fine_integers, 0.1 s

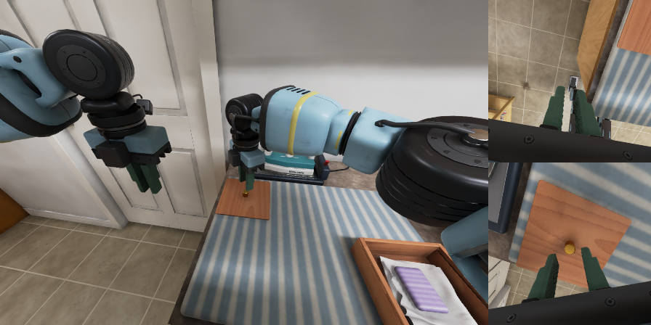R 579 60 945, -1 -1 -100, -81 -58 1, 33. L 431 236 1043, -1 0 -100, -1 -100 0, 15. Base. Head 8 35. Camera 220 13 1270, 81 12 -58, 15 -99 0
57905,6009,94486,27860,-14269,-76,3256,43078,23592,104331,-31377,129,127,1531,0,0,0,1460,6132

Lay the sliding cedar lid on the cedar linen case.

58067,6063,94358,27892,-14285,-19,3256,43056,23571,104323,-31381,129,126,1531,1,2,0,1479,6108
